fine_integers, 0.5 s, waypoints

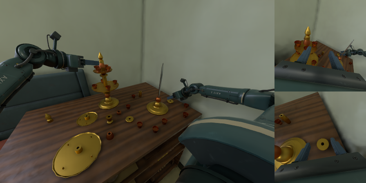R 402 -658 58, 71 -15 -69, -21 -98 0, 68. L 616 -180 348, 31 -92 -24, -95 -32 2, 60. Base. Head -39 29. Camera 100 -57 441, 68 -55 -48, -63 -78 0
40174,-65755,5814,27927,-2973,12060,6767,61583,-18046,34754,16584,-11638,12769,5982,0,0,0,-6810,4986

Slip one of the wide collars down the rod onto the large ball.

41229,-66517,1479,27925,-2972,12051,6767,61573,-18052,34758,16582,-11640,12769,5982,0,1,1,-6836,4986
